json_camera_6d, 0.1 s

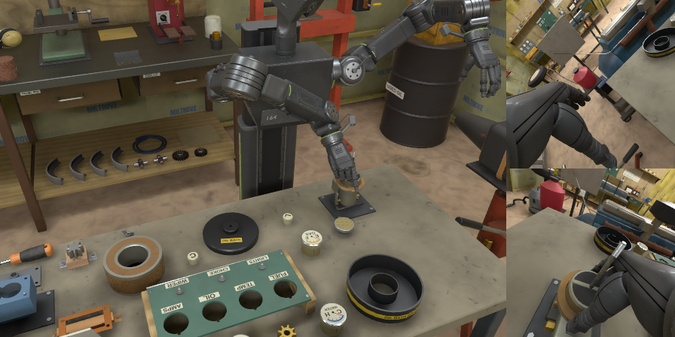R 281 32 1266, 31 76 57, 17 54 -82, 54, tips 12 -7 104, 13 83 106, 5 37 56, -8 35 50, -18 34 45. L 599 -224 1196, 0 82 57, -27 -55 79, 81, tips 13 10 103, 18 -89 104, 3 -90 105, -11 -90 102, -24 -88 86. Base. Camera 850, 0 -82 -57
{"right": {"position": [0.281, 0.032, 1.266], "rotation": [0.936, -0.351, -0.038, 0.169, 0.542, -0.823], "gripper": 0.054, "thumb": [0.012, -0.007, 0.104], "index": [0.013, 0.083, 0.106], "middle": [0.005, 0.037, 0.056], "ring": [-0.008, 0.035, 0.050], "little": [-0.018, 0.034, 0.045]}, "left": {"position": [0.599, -0.224, 1.196], "rotation": [-0.964, 0.151, -0.221, -0.267, -0.554, 0.788], "gripper": 0.081, "thumb": [0.013, 0.010, 0.103], "index": [0.018, -0.089, 0.104], "middle": [0.003, -0.090, 0.105], "ring": [-0.011, -0.090, 0.102], "little": [-0.024, -0.088, 0.086]}, "base": [0.000, 0.000, 0.000]}

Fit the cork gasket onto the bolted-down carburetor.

{"right": {"position": [0.282, 0.032, 1.267], "rotation": [0.936, -0.350, -0.039, 0.169, 0.543, -0.823], "gripper": 0.039, "thumb": [0.013, -0.002, 0.105], "index": [0.013, 0.078, 0.107], "middle": [0.005, 0.037, 0.055], "ring": [-0.008, 0.035, 0.050], "little": [-0.018, 0.034, 0.045]}, "left": {"position": [0.599, -0.224, 1.196], "rotation": [-0.964, 0.150, -0.221, -0.267, -0.555, 0.788], "gripper": 0.081, "thumb": [0.013, 0.008, 0.104], "index": [0.018, -0.087, 0.105], "middle": [0.003, -0.087, 0.105], "ring": [-0.011, -0.087, 0.102], "little": [-0.024, -0.086, 0.087]}, "base": [0.000, 0.000, 0.000]}
